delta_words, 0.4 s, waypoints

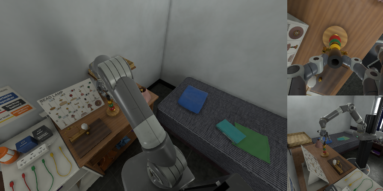R -301 660 615, 0 100 0, 95 0 -31, 25, tips 0 -26 175, 30 95 176, 0 23 178, -30 95 176. Base. Camera 1649, 0 73 69, 100 0 0

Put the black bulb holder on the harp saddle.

R right 2 away 1 cw 30 close 15t500524490i500500500m500463483r500500500 B500500500
